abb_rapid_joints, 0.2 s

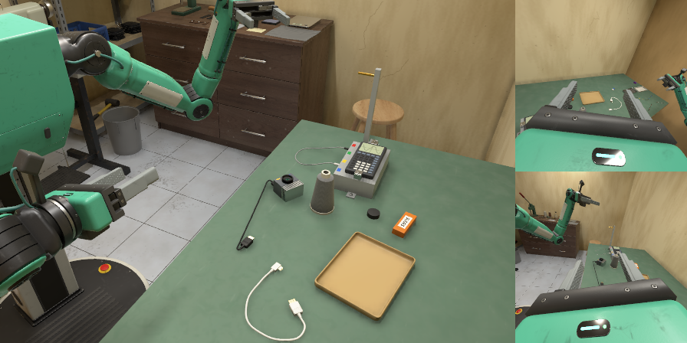R joints 47 13 -20 96 -75 77 -62, 590 -2 1131, -12 99 -7, 94 14 33, 70. L joints 11 50 55 117 -85 81 -12, 450 540 1233, 90 -43 -11, -43 -90 5, 90. Torso joints 593. Camera 1063 -295 1501, -50 65 -57, 79 61 0
T_ROB_R: MoveAbsJ [46.8,13.4,-19.7,96.4,-75.3,77.1,-61.5], vmax, fine, tool0;
T_ROB_R: g_MoveTo 69.8;
T_ROB_L: MoveAbsJ [11.0,50.1,54.9,117.4,-84.7,80.8,-11.8], vmax, fine, tool0;
T_ROB_L: g_MoveTo 90.0;
Set_torso [593.1];

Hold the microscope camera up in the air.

T_ROB_R: MoveAbsJ [45.2,13.4,-21.6,99.8,-78.5,72.9,-52.9], vmax, fine, tool0;
T_ROB_R: g_MoveTo 29.8;
T_ROB_L: MoveAbsJ [7.4,49.1,53.0,118.5,-87.6,82.0,-13.0], vmax, fine, tool0;
